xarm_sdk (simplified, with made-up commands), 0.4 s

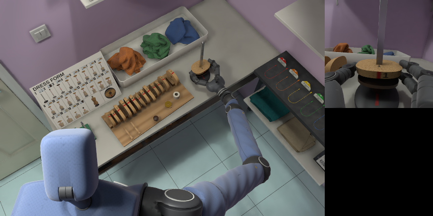R 1009 -244 87, 73 68 0, 68 -73 0, 103, tips 0 -66 177, 15 64 177, -15 54 178. Base. Camera -58 -271 1668, 44 12 -89, 16 -99 -5
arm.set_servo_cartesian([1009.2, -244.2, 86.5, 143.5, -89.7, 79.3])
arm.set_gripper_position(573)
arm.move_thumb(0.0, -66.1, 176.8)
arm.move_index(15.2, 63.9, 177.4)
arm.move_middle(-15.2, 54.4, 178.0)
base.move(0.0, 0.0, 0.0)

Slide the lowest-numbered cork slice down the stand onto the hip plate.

arm.set_servo_cartesian([1008.8, -244.2, 84.3, 161.9, -89.5, 60.8])
arm.set_gripper_position(490)
arm.move_thumb(0.0, -61.2, 177.1)
arm.move_index(15.2, 56.5, 177.6)
arm.move_middle(-15.2, 52.5, 178.0)
